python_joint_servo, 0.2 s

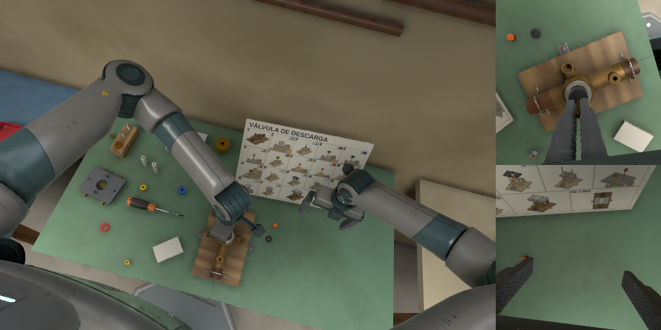R joints 86 53 -119 107 77 -60 58, 534 -338 149, 0 0 -100, 0 -100 0, 128. L joints 77 3 -111 113 69 -76 20, 378 -76 157, 0 0 -100, -99 10 0, 7. Torso joints 925. Base. Camera 165 -131 1037, 45 8 -89, 36 -93 10
right.servo_j([1.502, 0.921, -2.081, 1.862, 1.342, -1.047, 1.015])
right.gripper.move(0.128)
left.servo_j([1.343, 0.051, -1.944, 1.979, 1.196, -1.320, 0.345])
left.gripper.move(0.007)
torso.move(0.925)
base.move(0.000, 0.000, 0.000)

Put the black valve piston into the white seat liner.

left.servo_j([1.365, 0.041, -1.972, 1.975, 1.205, -1.288, 0.196])
left.gripper.move(0.000)
